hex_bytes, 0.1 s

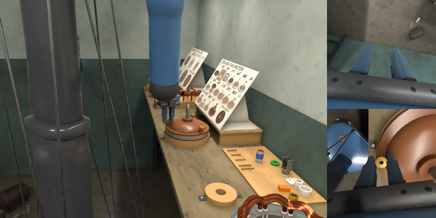R 30 429 1117, 0 100 0, 91 0 42, 24. L -443 298 1288, -5 97 25, -98 -1 -19, 40. Base. Camera 515, 1 32 95, 100 -2 0

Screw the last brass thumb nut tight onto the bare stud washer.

8037FD801800800813960800800800800800800937800800800
